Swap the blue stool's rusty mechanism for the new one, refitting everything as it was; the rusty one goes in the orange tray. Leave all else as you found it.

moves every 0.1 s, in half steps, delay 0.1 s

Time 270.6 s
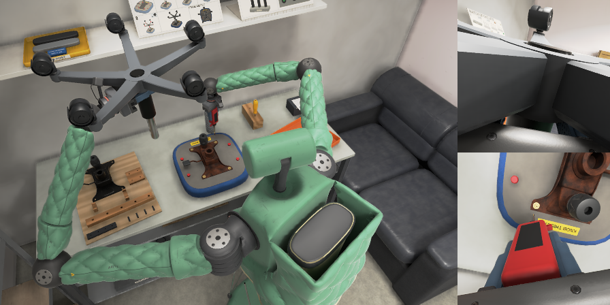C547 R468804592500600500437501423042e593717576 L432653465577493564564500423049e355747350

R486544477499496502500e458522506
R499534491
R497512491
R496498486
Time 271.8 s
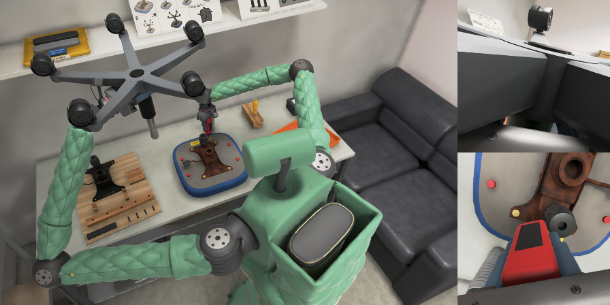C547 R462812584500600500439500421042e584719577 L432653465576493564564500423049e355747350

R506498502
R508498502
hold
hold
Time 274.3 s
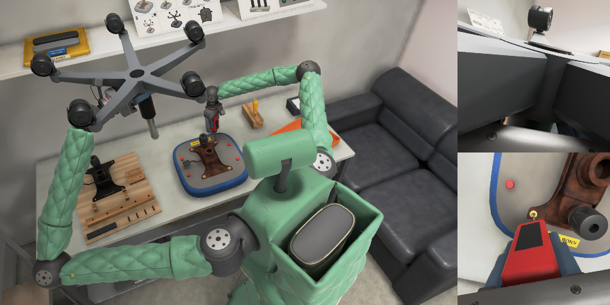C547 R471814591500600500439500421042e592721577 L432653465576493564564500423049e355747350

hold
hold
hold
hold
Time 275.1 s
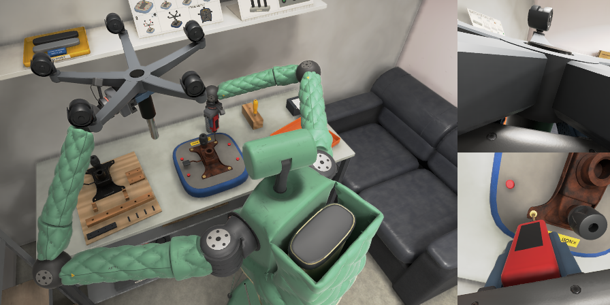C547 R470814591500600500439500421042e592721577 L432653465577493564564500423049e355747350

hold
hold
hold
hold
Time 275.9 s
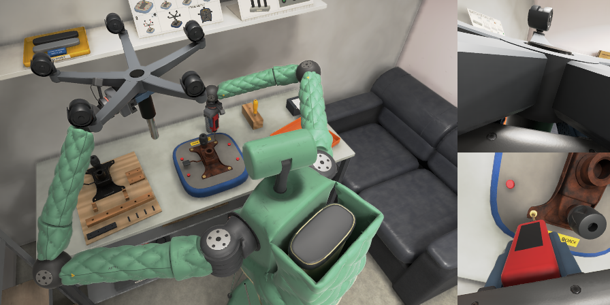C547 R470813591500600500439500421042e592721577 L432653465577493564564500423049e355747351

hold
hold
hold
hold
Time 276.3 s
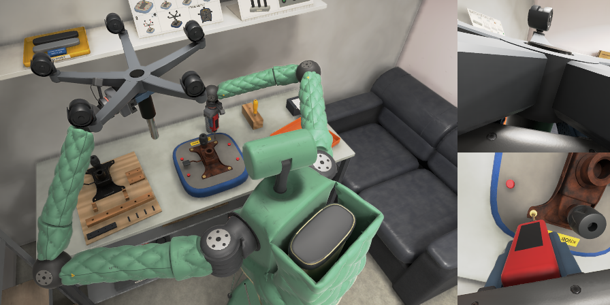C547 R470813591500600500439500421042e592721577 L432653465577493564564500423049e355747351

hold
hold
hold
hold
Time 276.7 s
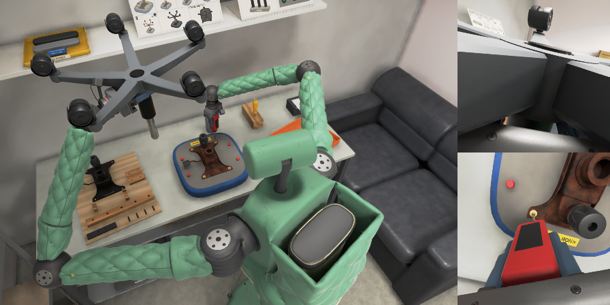C547 R470813591500600500439500421042e592721577 L432653465577493564564500423049e355747351

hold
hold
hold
R506508500
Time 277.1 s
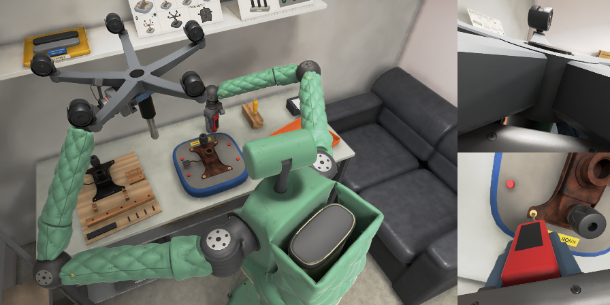C547 R470813591500600500439500421042e592721577 L432653465577493564564500423049e355747351

R507488498
R510460486
R516434469
R528442437e516478495
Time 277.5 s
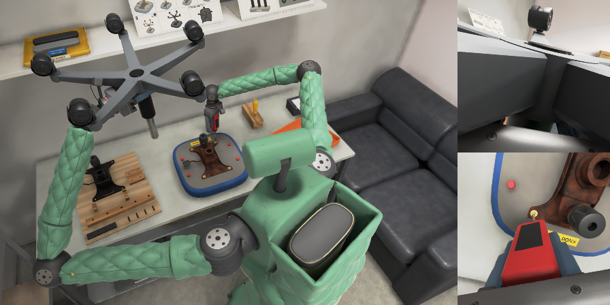C547 R471811590500600500439500421042e594720577 L431654466576493564564500423049e355747350

R540470410e520488496
R546492397e522496496
R546500397e518502497
R543502400e513504498
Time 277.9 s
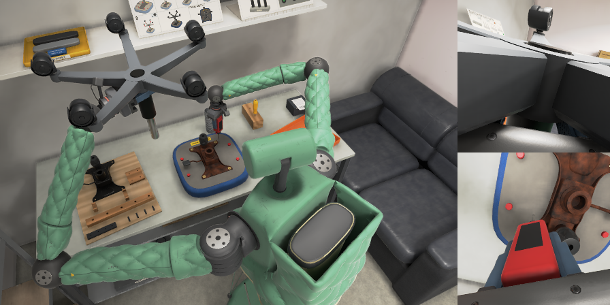C547 R478803573500600501439500421042e602716575 L432653465576493564564500423049e355747350

R543502400e509504499
R544502398e509502499
R542500404e503502499
R536506417e497504501
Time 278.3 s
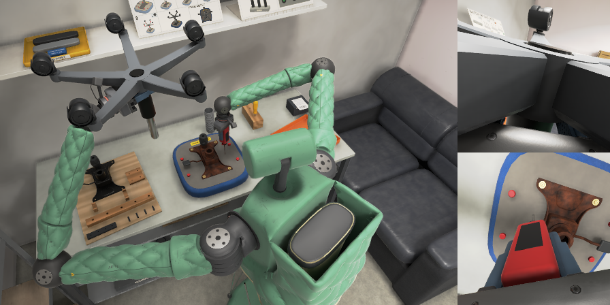C547 R487804552500600501439500421042e608716574 L432653466577493564564500423049e355747350

R528514437
R517528465
R508538488
R503534499
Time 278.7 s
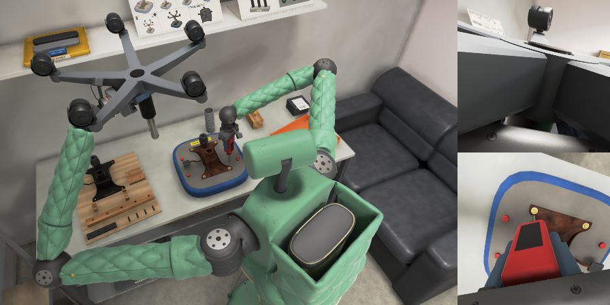C547 R492808539500600500439500421042e609717574 L432653465577493564564500423049e355747350

R502524501
R504518499
R505516497
hold
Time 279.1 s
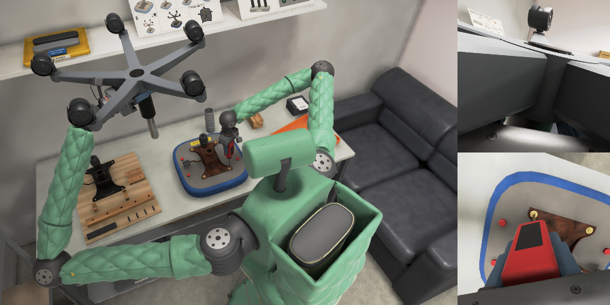C547 R492814539500600500439500421042e608720575 L432653466577493564564500423049e355747350

R504504499
hold
hold
hold
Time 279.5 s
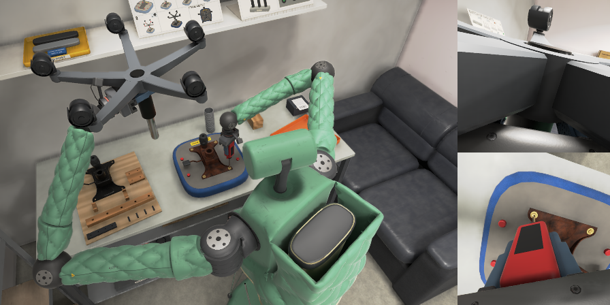C547 R493815539499600500439500421042e608721575 L432653465577493564564500423049e355747350

hold
hold
hold
R504504499
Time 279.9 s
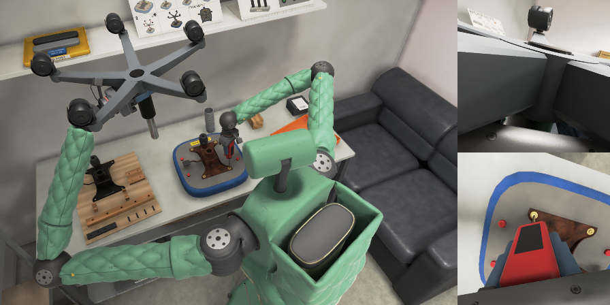C547 R492815539500600500439500421042e608721575 L432653465577493564564500423049e355747350

R503506499
hold
hold
hold
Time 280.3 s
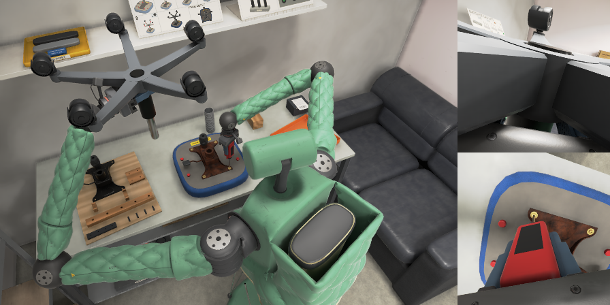C547 R492815539500600500439500421042e607721575 L432653465577493564564500423049e355747350

hold
hold
hold
hold
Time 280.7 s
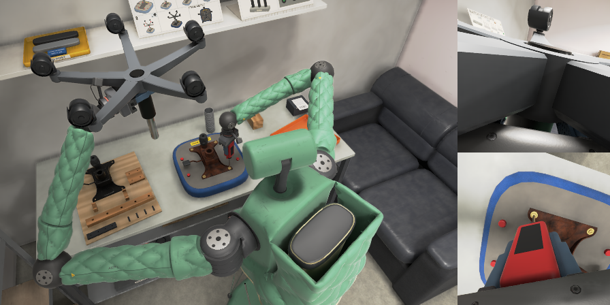C547 R492815539500600500439500421042e607721575 L432653465577493564564500423049e355747350

hold
hold
R504510501
Re482500503
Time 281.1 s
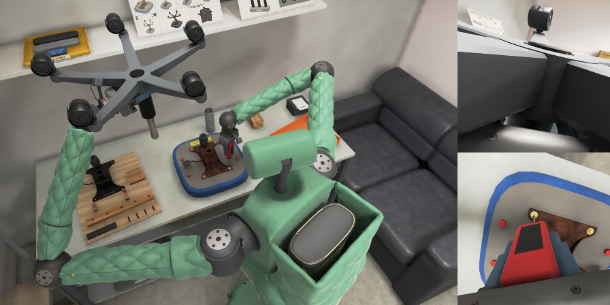C547 R492815539500600500439500421042e607720575 L432653465577493564564500423049e355747350

hold
hold
hold
hold
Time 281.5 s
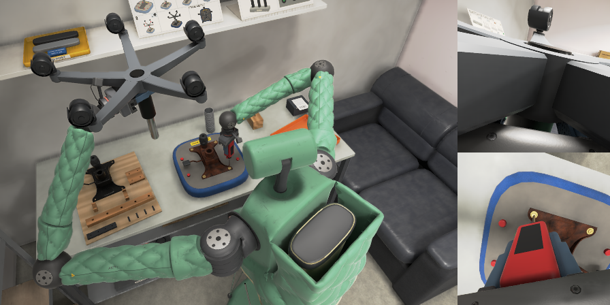C547 R492814539500600500439500421042e607719575 L432653465576493564564500423049e355747350

hold
hold
hold
hold
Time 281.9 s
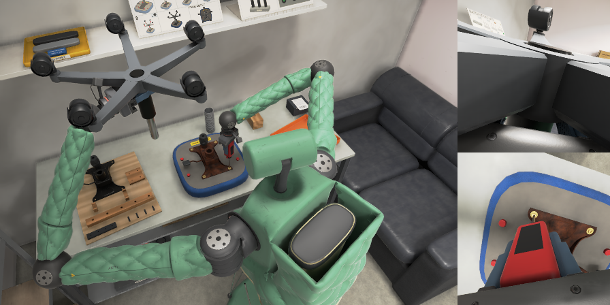C547 R492814539500600500439500421042e607719575 L432653465577493564564500423049e355747350

hold
hold
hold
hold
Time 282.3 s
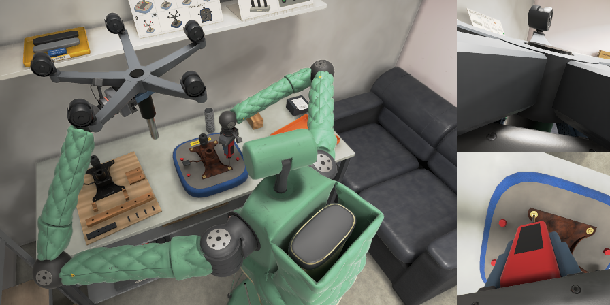C547 R492814539500600500439500421042e607719575 L432653465577493564564500423049e355747350

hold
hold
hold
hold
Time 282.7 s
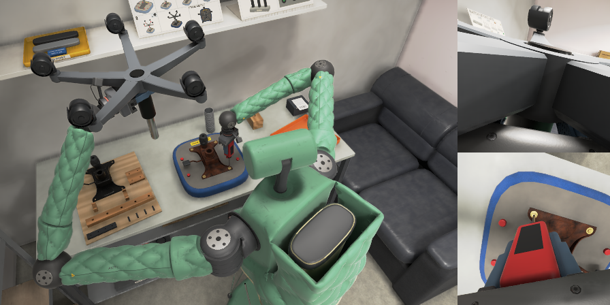C547 R492814539500600500439500421042e607719575 L432653465577493564564500423049e355747350

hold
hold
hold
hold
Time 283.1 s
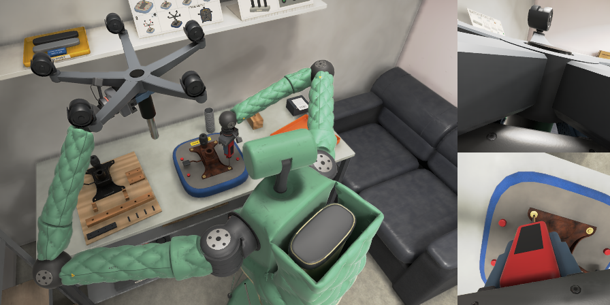C547 R492814539500600500439500421042e607719575 L432653465577493564564500423049e355747350

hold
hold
R504500499
R503482499
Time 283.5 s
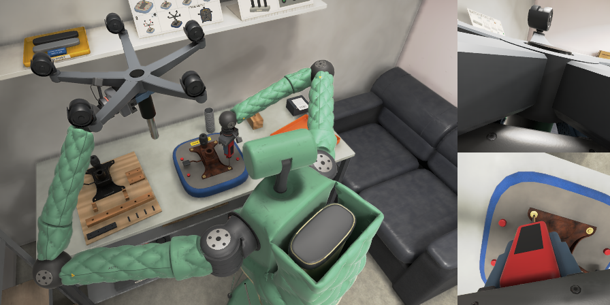C547 R492814539500600500439500421042e607719575 L432653465577493564564500423049e355747350

R486460491
R464446481
R437462468e410470508
R412484460e377476510
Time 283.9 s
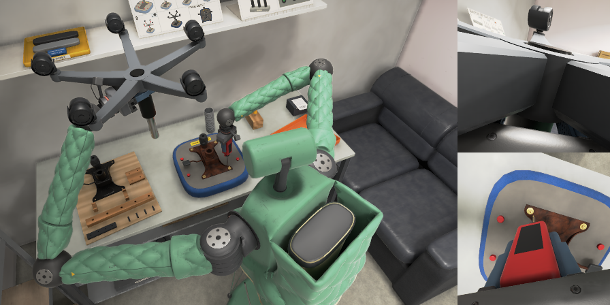C547 R490809538500600500439500421042e604717575 L432653466577493564564500423049e355747350

R402498459e367490509
R400500457e365494502
R416502461e384500497
R430506468e401504495
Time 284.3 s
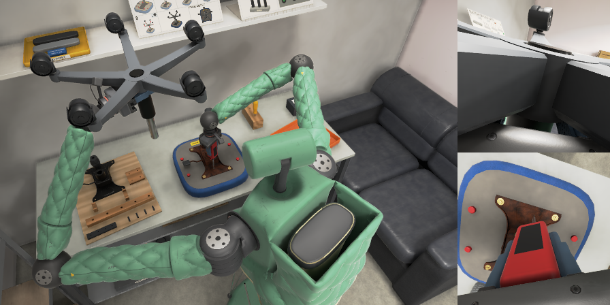C547 R468807529501600500439500421042e579712576 L431653465577493564564500423049e355747350

R458518481e430514497
R484530491
R501530498
R504526499
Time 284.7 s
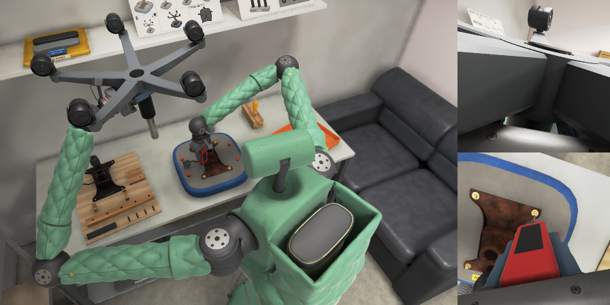C547 R457811524500600500439500421042e566713575 L432653465577493564564500423049e355746351

R502518501
R503516499
R504510499
hold
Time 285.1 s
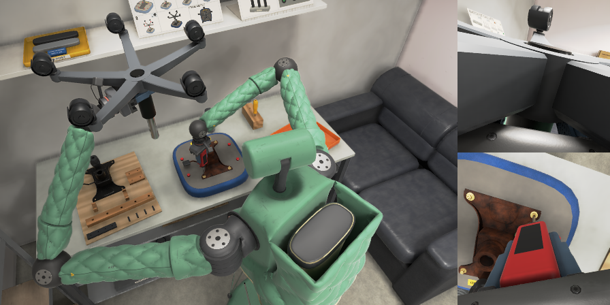C547 R457815524500600500439500421042e564715576 L432653465577493564564500423049e355747350

hold
hold
hold
hold
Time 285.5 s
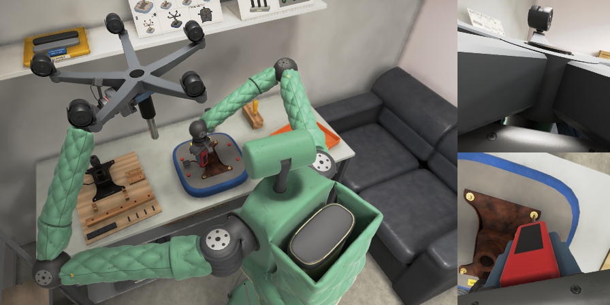C547 R457815524500600500439500421042e564716576 L432653465576493564564500423049e355747350

R504510499
hold
hold
hold
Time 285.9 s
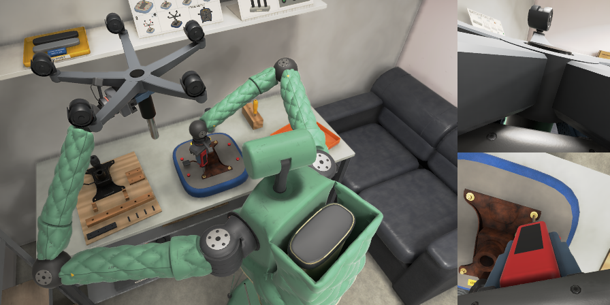C547 R457815524500600500439500421042e564716576 L432653465577493564564500423049e355747350

hold
hold
hold
hold
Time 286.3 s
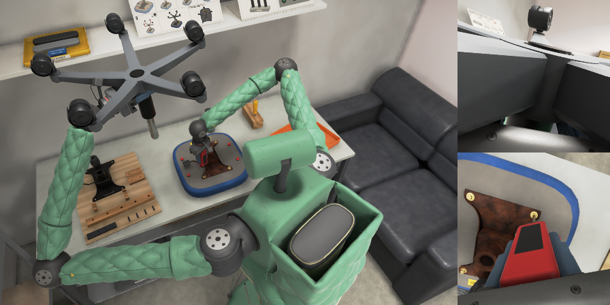C547 R457815524500600500439500421042e564715576 L432653465577493564564500423049e355747351

hold
hold
hold
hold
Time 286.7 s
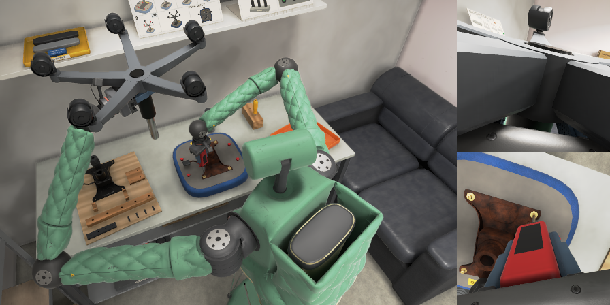C547 R457814524500600500439500421042e564715576 L432653465577493564564500423049e355747351

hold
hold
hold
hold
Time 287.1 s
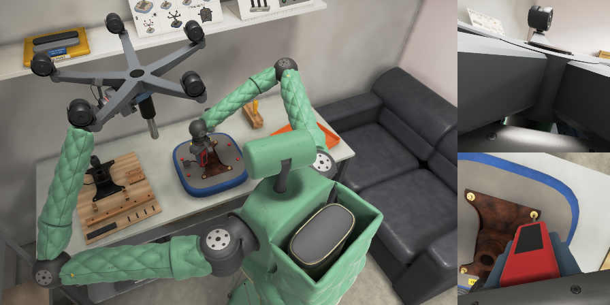C547 R457814524500600500439500421042e564715576 L432653465577493564564500423049e355747351

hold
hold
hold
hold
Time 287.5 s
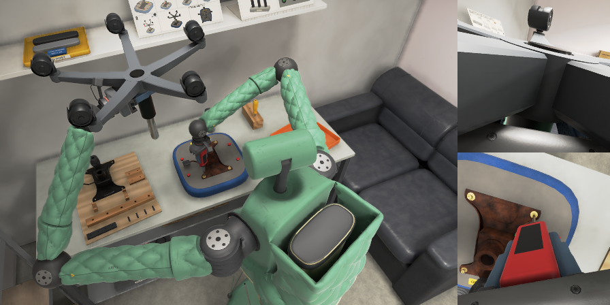C547 R457814524500600500439500421042e564715576 L432653465577493564564500423049e355747351

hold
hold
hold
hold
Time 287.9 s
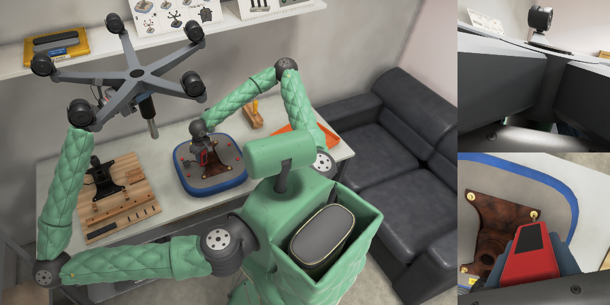C547 R457814524500600500439500421042e564715576 L432653465577493564564500423049e355747351

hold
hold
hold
R506502500
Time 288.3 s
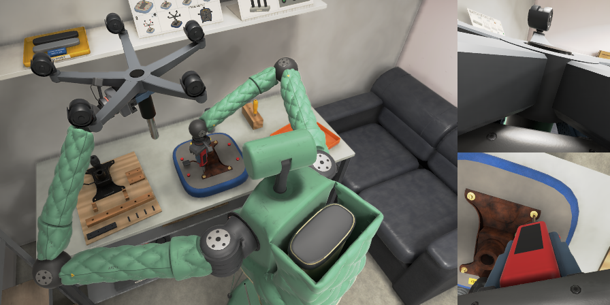C547 R457814524500600500439500421042e564715576 L432653465577493564564500423049e355747351

R506484502
R500452513
R494426527e502468492
R482432553
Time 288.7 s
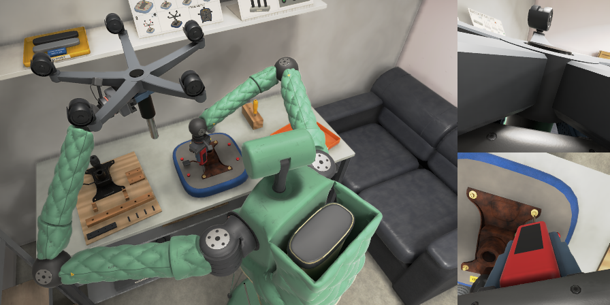C547 R456810526500600500439500421042e566714576 L431654466576493564564500423049e355747351

R469450580
R464468598
R460482603e475512501
R459494605e466516500
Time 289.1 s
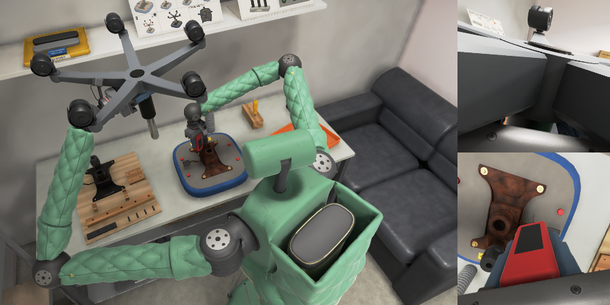C547 R450799540500600500439500421042e568710575 L432653465576493564564500423049e355747350

R460504601e460522500
R463516599e458530502
R465524594e456532501
R471528579
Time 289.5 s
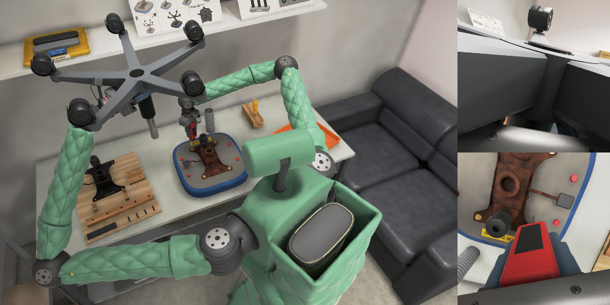C547 R441801563500600499439500421042e564713575 L432653466577493564564500423049e355747350

R480532557
R489538534
R498542512
R502536501
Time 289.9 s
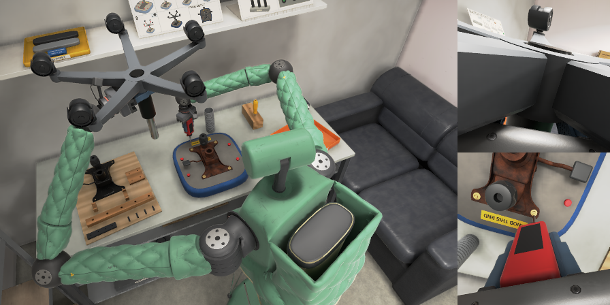C547 R436808576500600500439500421042e559719576 L432653465577493564564500423049e355747350

R504524499
R503518497
R503516497
R504510499
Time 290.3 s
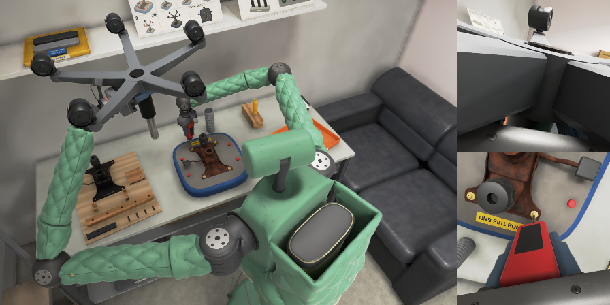C547 R436815576500600500439500421042e558722576 L432653465577493564564500423049e355747350

R504510501
hold
hold
hold
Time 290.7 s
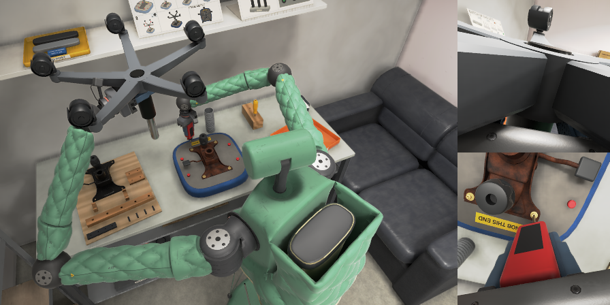C547 R435815576500600500439500421042e558723576 L432653465577493564564500423049e355747350

R504510499
hold
hold
hold
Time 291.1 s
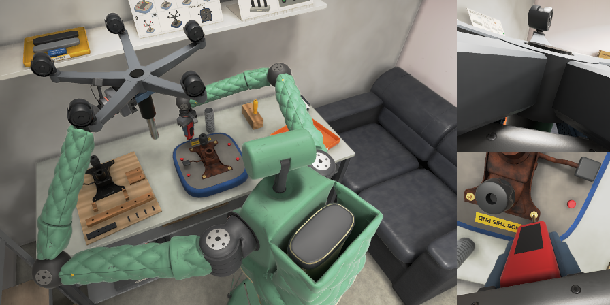C547 R435815576500600500439500421042e558723576 L432653465577493564564500423049e355747350

hold
hold
hold
hold
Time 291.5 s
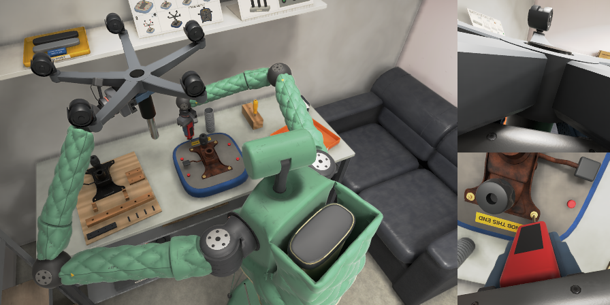C547 R435815576500600499439500421042e558723576 L432653465577493564564500423049e355747351

hold
hold
hold
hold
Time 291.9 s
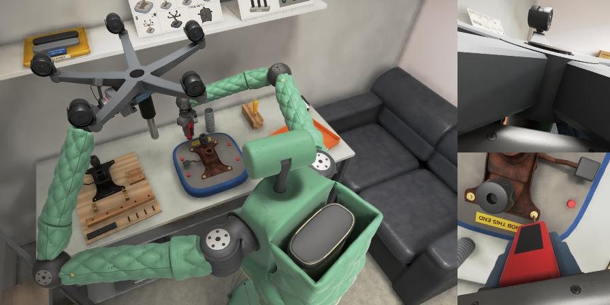C547 R435814576500600500439500421042e558722576 L432653465577493564564500423049e355747351

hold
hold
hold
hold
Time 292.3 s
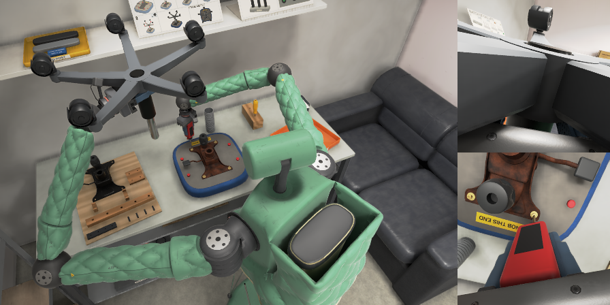C547 R435814576500600499439500421042e558722576 L432653465577493564564500423049e355747351

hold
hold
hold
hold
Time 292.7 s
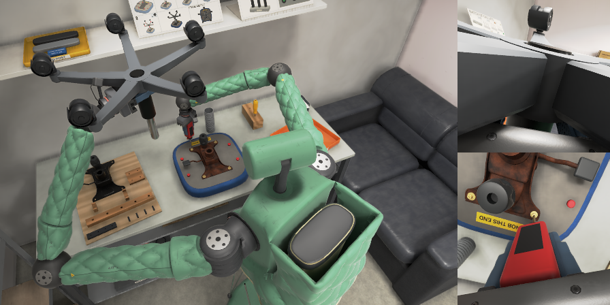C547 R435814576500600499439500421042e558722576 L432653465577493564564500423049e355747351

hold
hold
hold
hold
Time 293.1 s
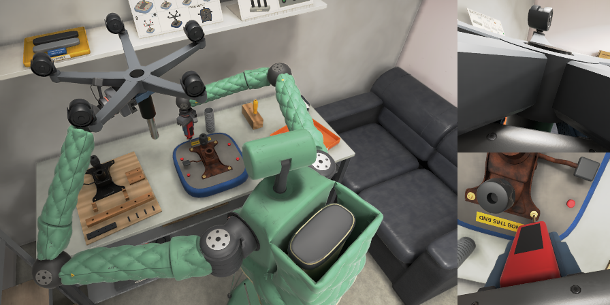C547 R435814576500600500439500421042e558722576 L432653465577493564564500423049e355747351

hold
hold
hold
R504502499e486502498
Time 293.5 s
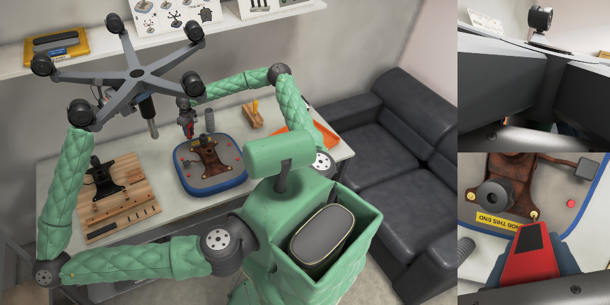C547 R435814576500600500439500421042e558722576 L432653465577493564564500423049e355747351

R504484499502502501500
R506472500502516501500
R509466499502532501500
R511476497500546500500
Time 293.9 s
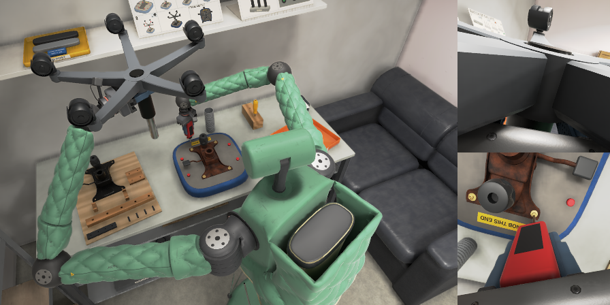C547 R435812577500600500435500424042e559720576 L431654466576493564564500423049e355747350

R513488498500556500500e484498497
R513498500500560500500e484500497
R510500501500560500500e484500497
R510502501500558500500
